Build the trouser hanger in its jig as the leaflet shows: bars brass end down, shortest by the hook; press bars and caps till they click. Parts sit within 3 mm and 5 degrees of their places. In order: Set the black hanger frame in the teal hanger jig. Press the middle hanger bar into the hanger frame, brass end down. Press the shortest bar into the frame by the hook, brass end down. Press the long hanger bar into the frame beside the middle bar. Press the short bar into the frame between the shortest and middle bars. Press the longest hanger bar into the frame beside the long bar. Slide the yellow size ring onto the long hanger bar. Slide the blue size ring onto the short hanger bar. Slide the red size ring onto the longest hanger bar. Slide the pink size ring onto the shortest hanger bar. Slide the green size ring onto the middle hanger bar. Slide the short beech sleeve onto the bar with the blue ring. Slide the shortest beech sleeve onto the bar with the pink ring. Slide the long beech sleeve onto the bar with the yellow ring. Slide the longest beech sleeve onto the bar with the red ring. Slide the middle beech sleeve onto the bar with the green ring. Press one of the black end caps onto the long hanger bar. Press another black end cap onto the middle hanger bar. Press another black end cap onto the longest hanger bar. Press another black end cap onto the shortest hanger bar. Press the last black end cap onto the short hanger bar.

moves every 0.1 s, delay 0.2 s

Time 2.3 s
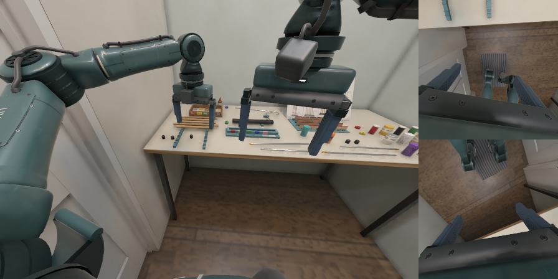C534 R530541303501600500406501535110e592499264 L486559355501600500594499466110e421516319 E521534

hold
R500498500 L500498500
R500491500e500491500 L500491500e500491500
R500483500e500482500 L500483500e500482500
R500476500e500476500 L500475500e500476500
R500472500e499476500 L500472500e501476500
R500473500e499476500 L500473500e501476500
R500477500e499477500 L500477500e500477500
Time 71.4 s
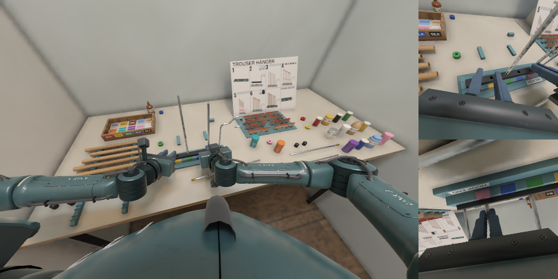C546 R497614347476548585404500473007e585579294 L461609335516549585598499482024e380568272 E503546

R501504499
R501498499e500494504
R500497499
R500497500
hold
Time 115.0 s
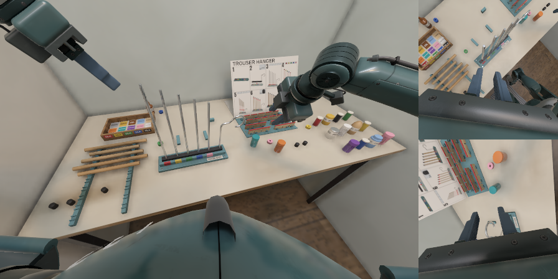C546 R554574348494587548511549413040e619537280 L448534320529590532574500433024e378531278 E503546

R548522527501491483500
R548522528501490483500
R547522528500490484500e500502500
R547521528500491484500
R547521528500491483500
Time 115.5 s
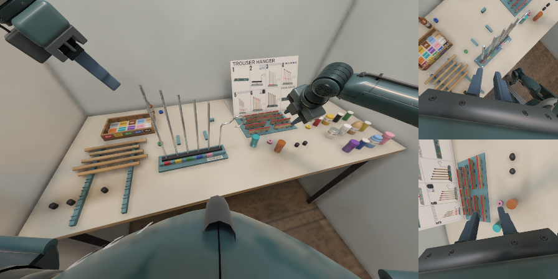C546 R579586362511586549539542418040e621540278 L448534320529590532574500433024e378531278 E503546

R546521527501490483500
R546520528501490483500
R547520528501490484500
R547521529500490484500
R546521529500491484500
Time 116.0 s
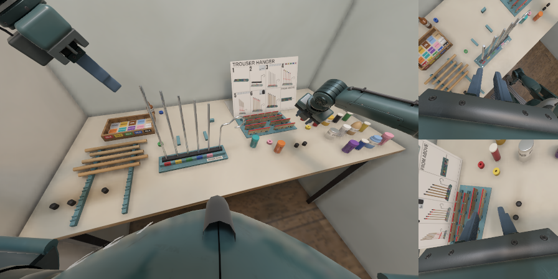C546 R603597377528580553563526427040e619544280 L448535320529590532574500433024e378531277 E503546

R544521528501491483500
R543523527501490484500
R535528523501491486500
R524530516501493489500
R511521509501496493500
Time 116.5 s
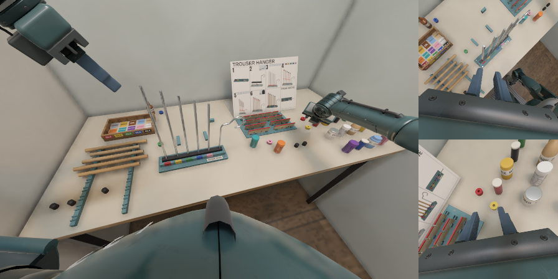C546 R627609392540571558579506439040e613549286 L448535320529590533574500433024e378531277 E503546

hold
hold
hold
hold
hold
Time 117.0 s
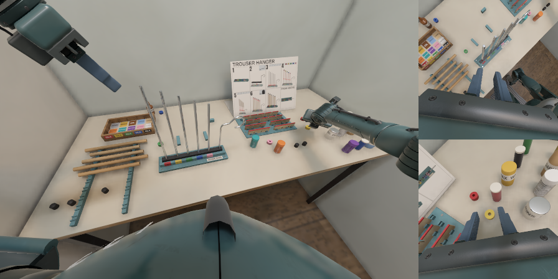C546 R631616395542567561582500443040e608555290 L448535320529590532574500433024e378531277 E503546

R504512508
R509523515
R507527512
R503521505
R500516500
R499512499
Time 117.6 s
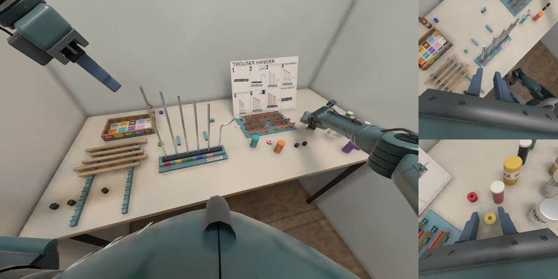C546 R634623399542567561582500443040e598561295 L448535320529590532574500433024e378531277 E503546

R500506500
R500504500
hold
hold
R500502500499500500460
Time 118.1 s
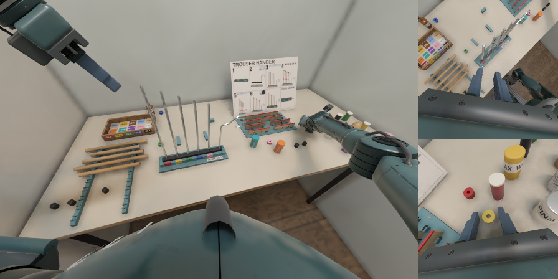C546 R634627399543566561582500443040e593564298 L449535320529590533574500433024e378531278 E503546

R500501500
hold
hold
hold
R500498500
R496482500499499501500
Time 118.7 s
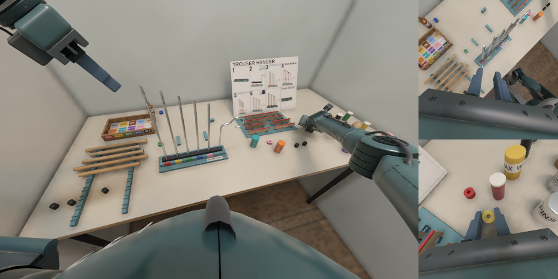C546 R634627399542567561582500443025e593564297 L448535320529590532574500433024e378531277 E503546

R489464501499498502500e530471489
R476455502498496503500
R463460502496493504500
R455461504495492505500
R454462503495492505500
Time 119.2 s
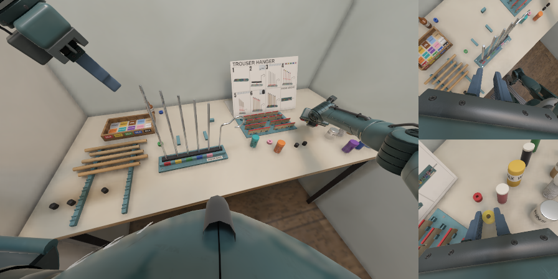C546 R629615399540569561584500445025e602555294 L448535320529590532574500433024e378531278 E503546

R453463503495492504500
R452463503496491504500
R452464502496491504500
R452464500496491503500e494480505 Le500500500
R452467497496491502500e493479505
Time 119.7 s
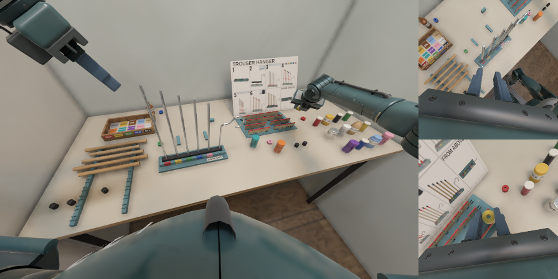C546 R606596400526576560591502458025e605544294 L448535320529590532574500433024e378531277 E503546

R452468494497491502500
R451470491497491502500
R451471488497491502500
R450473485497490502500
R450476482498490502500
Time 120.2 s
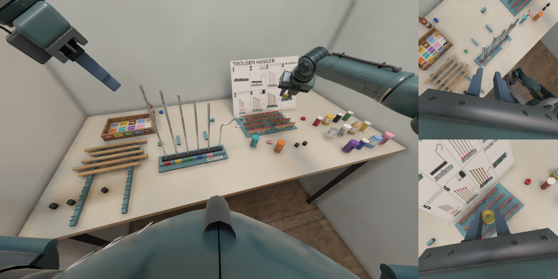C546 R584580398514580558596504471025e602535296 L448535320529590532574500433024e378531278 E503546

R450478480499490501500
R451480478499490501500e495487502
R451481475499490500500e494486502
R452483473499490500500e494489502
R451484472500490500500e492490503
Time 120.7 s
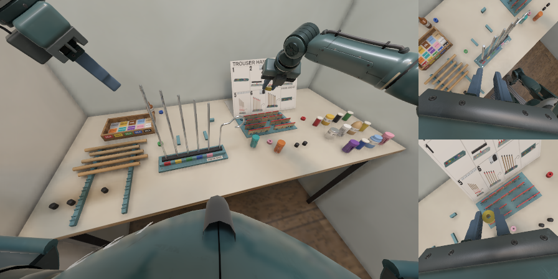C546 R555566387501582557599506490025e600529297 L448535320529590532574500433024e378531277 E503546

R452484472500490500500e491489503
R452485472501490500500
R451484472502490500500
R451484472502491500500
R451484471502491500500
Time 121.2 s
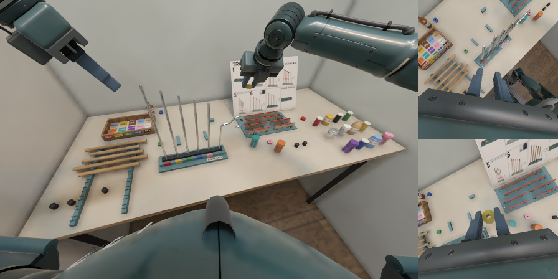C546 R530558373491582556600505508025e596523298 L448535320529590532574500433024e378531277 E503546

R451484471503491500500
R452483472504491500500e478484505
R452484472505491500500
R452484472505491500500
R452484472505492500500
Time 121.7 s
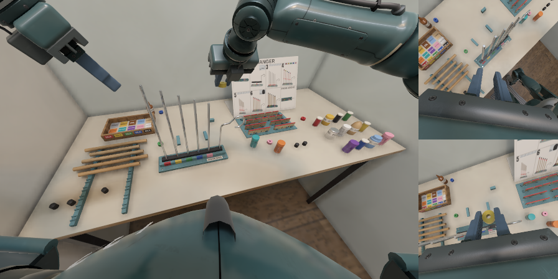C546 R508550359483579558597504522025e585517301 L448535320529590532574500433024e378531277 E503546

R452483473506492501500
R451483472507492501500
R453485473507493501500
R463494478506495501500
R475502486504497502500
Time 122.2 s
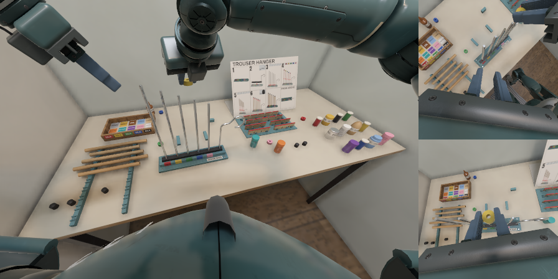C546 R481541342473572563592501538025e570510303 L448535320529590532574500433024e378531277 E503546

R485506492502497502500
R490505495502498501500
R494503497
R497501498
R499500499
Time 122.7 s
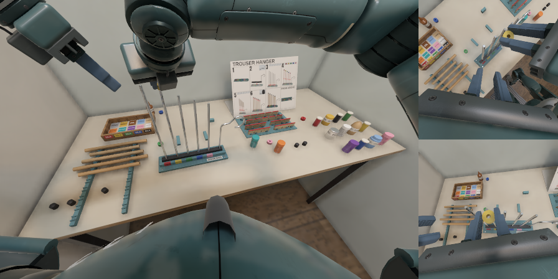C546 R468540335467567566590501544025e561509304 L448535320529590532574500433024e378531277 E503546

hold
hold
R497502506
R495503512
R493505515
R494504515
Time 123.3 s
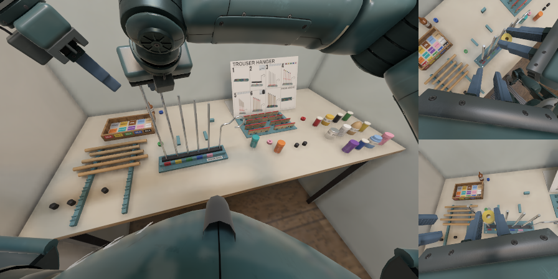C546 R467541335467567567590500544025e559509304 L448535320529590532574500433024e378531277 E503546

R497505509
R499506503
R500508500
R500509500
R500506500
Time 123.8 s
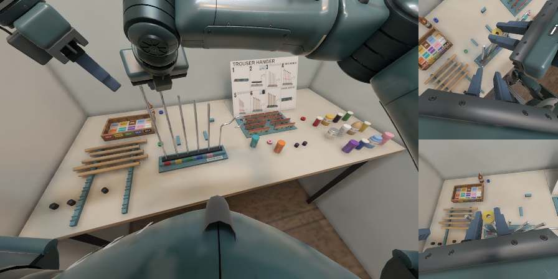C546 R464543340467567567590500544025e557511305 L448535320529590532574500433024e378531277 E503546

hold
hold
R500515500e500503501
R500531500
R500545500
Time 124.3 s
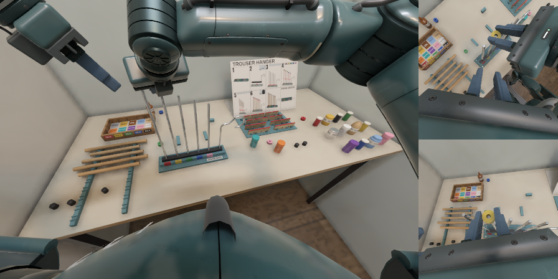C546 R464546340467567567590500544025e557512305 L448535320529590532574500433024e378531277 E503546

R500551500
R500555499
R500556499
R500555500
R500555500
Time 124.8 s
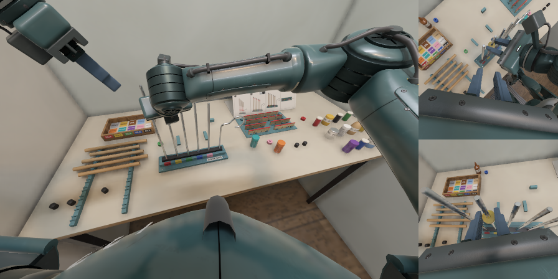C546 R464568340467567567590500544025e557522308 L448535320529590532574500433024e378531277 E503546

R500556500
R500556500
R500555500
R500553499
R500542499
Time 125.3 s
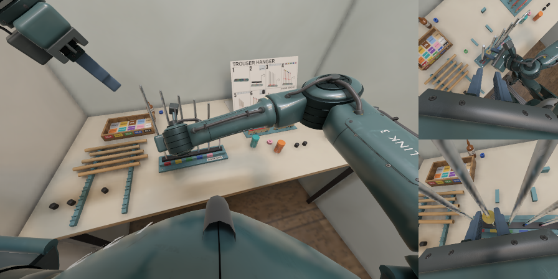C546 R464597340467567567590500544025e554539310 L448535320529590532574500433024e378531277 E503546

R500529499
R501516500
R501509500
hold
hold
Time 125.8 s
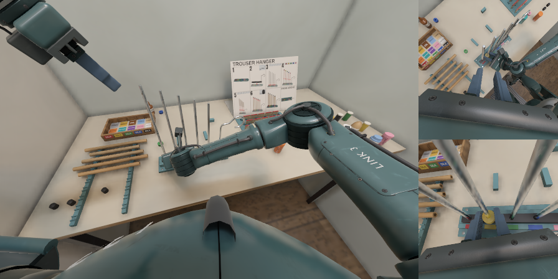C546 R464616340467567567590501544024e552551309 L448535320529590532574500433024e378531277 E503546

hold
R500503500499500500511 L490508510502505505516
L481516519504511511500
L476521524505513514500
R502501498 L476521525505513515500
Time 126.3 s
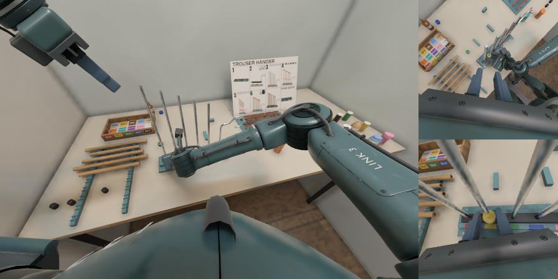C546 R464617340466566567590501544035e551551309 L446537323527591533571505430029e378531277 E503546

R509492485 L475520524504513515500
R517482472499502499500 L476520524504513515500
R526470468500505500500 L476520523504513515500
R532465471500507500500 L477519523503513515500
R536464475500509500500 L477519523502513515500
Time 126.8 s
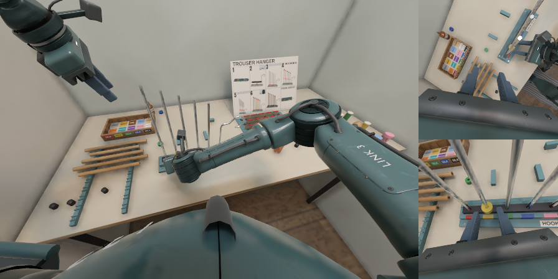C546 R468613334467567566590501544035e554549309 L435546334512593535551524418040e377535276 E503546

R538463478500509499500 L477519523502513515500
R539461483500510499500e522473498 L476520523501513515500
R539460491500510500500 L476519523500513515500
R539460503500510500500 L477519524500513515500
R538461515500509499500 L477519523500513515500
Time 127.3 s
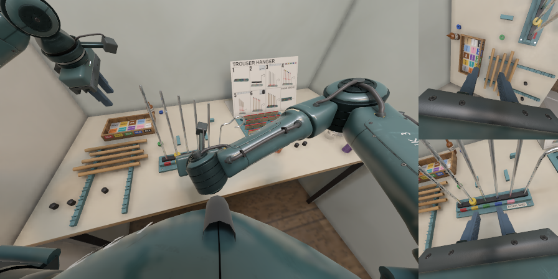C546 R488593321478567571596501529035e566539310 L421557347494593537519538409040e377538277 E503546

R536462526500509499500 L477519523499513515500
R532465533500509500500 L476519523498513516500e503501505
R529468540500510500500 L477519523498513516500e503500506
R525471542500509500500 L477519523497513515500
R522476541500508500500 L476519523496512515500
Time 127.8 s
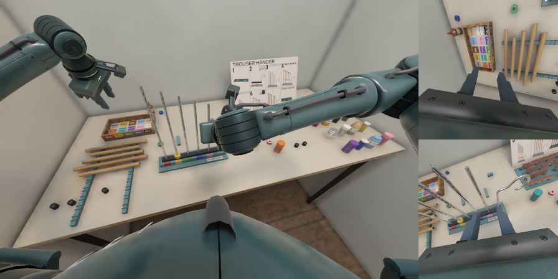C546 R506574333490567573599501513035e583527305 L408568359478590538486536408040e379541279 E503546

R519478538500507500500 L478517522497511514500
R511487523500505500500 L487511513498507509500
R504494509 L494504505
hold
hold
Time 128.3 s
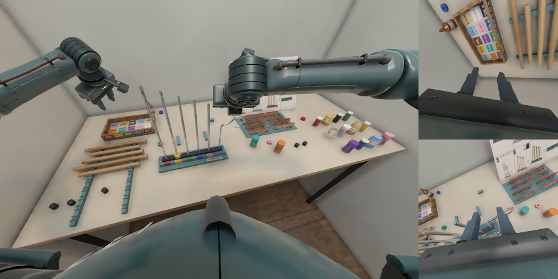C546 R514564350499568574600501501035e589522301 L398575368466586538464525410040e381541283 E503546

hold
hold
R500501499
hold
R500501500
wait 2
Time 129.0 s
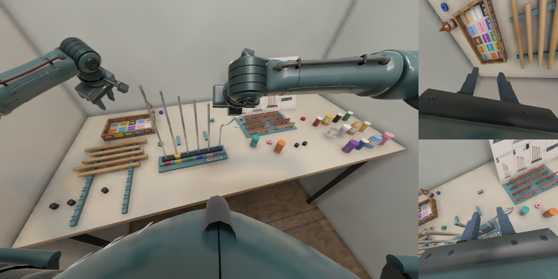C546 R514564350499567574600501501035e589522301 L398575368466586538464525410040e381541283 E503546

hold
B504499500
B514495500
B528489499
R501502502500500500500 B542484499
B552480499
B555479499
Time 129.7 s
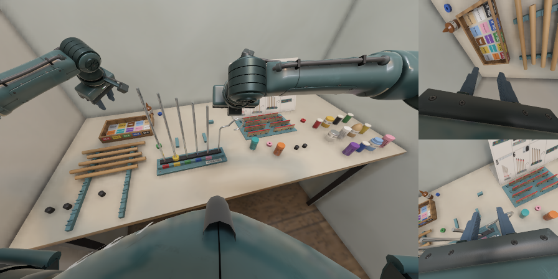C546 R514564350499567574600501501035e590523302 L398575368466586538464526410040e382541283 E503546

B554479499
B548481500
B538485500
B525491500
hold
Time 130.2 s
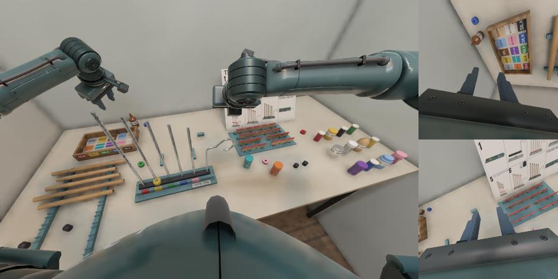C546 R514564350499567574600501501035e589522301 L398575368466586538464525410040e381541283 E503546

hold
hold
hold
L501501501
hold
